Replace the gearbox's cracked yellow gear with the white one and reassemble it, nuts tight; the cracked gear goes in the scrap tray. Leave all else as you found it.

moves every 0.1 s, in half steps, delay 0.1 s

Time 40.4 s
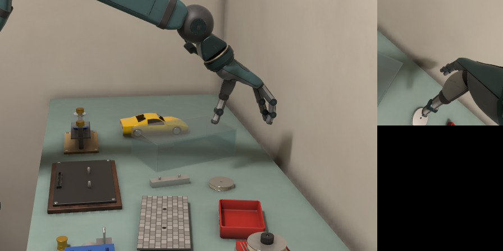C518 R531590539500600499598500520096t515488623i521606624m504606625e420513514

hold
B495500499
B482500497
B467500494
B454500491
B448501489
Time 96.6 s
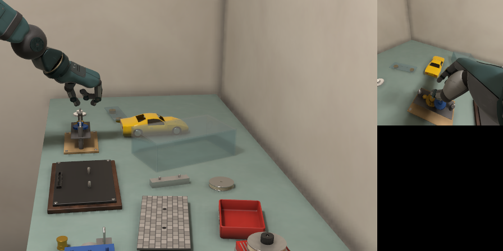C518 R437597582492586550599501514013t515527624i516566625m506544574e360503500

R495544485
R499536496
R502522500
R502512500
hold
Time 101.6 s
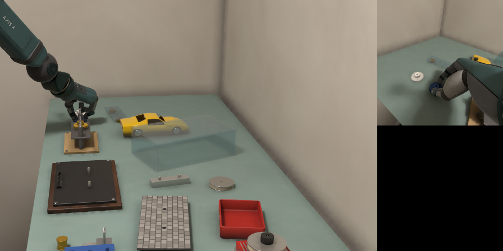C518 R427618623480586546593501537008t515530624i516563625m507544567e374516529

R511432461500506500500
R517428438500510500500m500501502
R520438417500512500500m500500501
R522456407498514500500
R521474399498516502500
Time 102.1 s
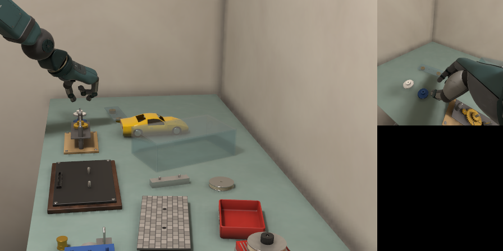C518 R430601610484586548595501531014t515527624i515568625m506544574e368508515

R516490398498518502500
R510512409500514500500
R507534428500510498500
R507550458498506500500
R505550483
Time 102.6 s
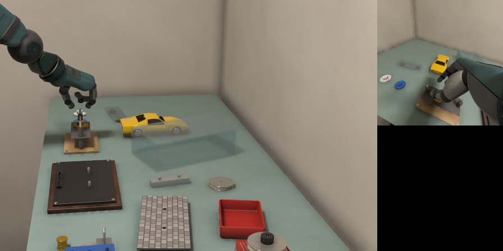C518 R434601586490586550598501518014t515527624i515568625m506543574e362504503

R502538498
R500522498
hold
R502502500
hold
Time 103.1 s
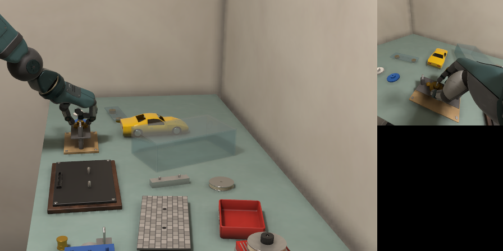C518 R434609584490586549599502517014t515527624i515568625m506543574e365505506

hold
Rt500504500i500496500
hold
Ri500496500
Rt500503500i500495500
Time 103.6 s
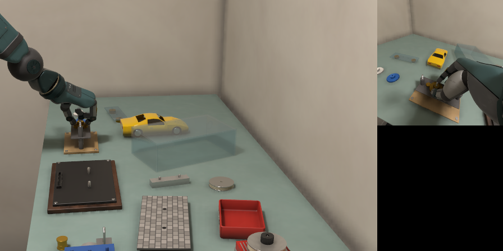C518 R435609584490587549599502517009t515530624i515565625m506543574e365505506

hold
Rt500503500i501495500
Rt501500500i500498499
Rt501504499i501494498m500500499
Rt501506498i501492497m500500497
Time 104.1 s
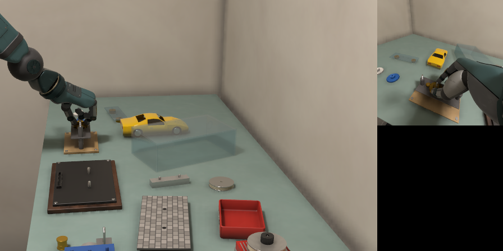C518 R435609584490587549599502517007t515531624i515562626m506543574e365505506

hold
Rm500500497
Rm500500497
Rm500500497
R500498500m500500497
R500492500
R500484500m500500497
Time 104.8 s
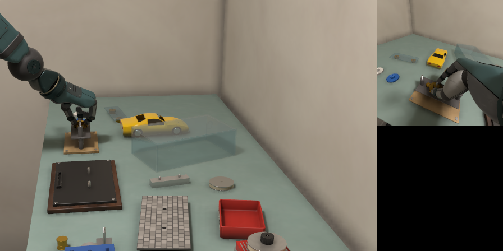C518 R435609584490587549599502517007t515531624i515562625m506544568e365505506

R498478500
R498472500
R500466500m500500497
R504464497500502500500
R527466489500506500500
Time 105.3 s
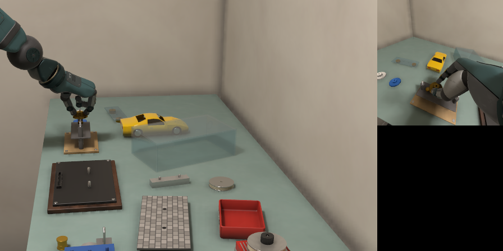C518 R435602584490587549599502516007t515530624i515562625m506544564e362504503

R555470480500512500500m500501499
R578482468500516500500
R590492460500520500500
R595496451500520500500
R596500444500520500500
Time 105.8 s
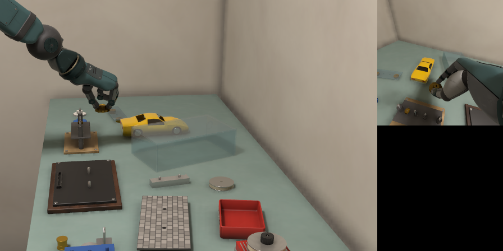C518 R452596577496586550600502503008t515530624i515562625m506545563e365504502

R593500439500520498500
R590502435500520498500
R585504432500520498500
R583504430500520498500
R580504427500518498500
